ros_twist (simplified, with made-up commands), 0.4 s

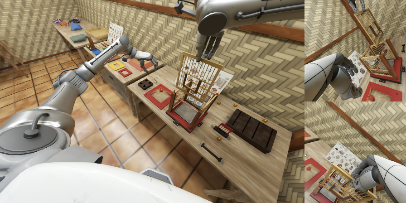R 589 -36 525, -1 -3 -100, 89 -45 0, 1, tips 17 43 134, 25 61 136, 6 60 136, -11 79 131. L 726 230 327, 12 -32 -94, -33 88 -34, 44, tips 14 -20 134, 25 -81 136, 6 -81 135, -11 -82 131. Base. Camera 129 28 735, 61 20 -77, 31 -95 0

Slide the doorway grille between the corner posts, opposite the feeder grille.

right_twist: {linear: {x: 0.000, y: 0.004, z: -0.091}, angular: {x: 0.01, y: -0.01, z: -0.03}}
right_gripper: {position: 0.000}
right_thumb: {thumb_x: 0.000, thumb_y: 0.000, thumb_z: 0.000}
right_index: {index_x: 0.000, index_y: 0.000, index_z: 0.000}
right_middle: {middle_x: 0.000, middle_y: 0.000, middle_z: 0.000}
right_ring: {ring_x: 0.000, ring_y: 0.000, ring_z: 0.000}
left_twist: {linear: {x: 0.002, y: -0.003, z: -0.001}, angular: {x: 0.00, y: 0.00, z: 0.00}}
left_gripper: {position: 0.045}
left_thumb: {thumb_x: 0.000, thumb_y: 0.000, thumb_z: 0.000}
left_index: {index_x: 0.000, index_y: 0.000, index_z: 0.000}
left_middle: {middle_x: 0.000, middle_y: 0.000, middle_z: 0.000}
left_ring: {ring_x: 0.000, ring_y: 0.000, ring_z: 0.000}
cmd_vel: {linear: {x: 0.000, y: 0.000}, angular: {z: 0.000}}
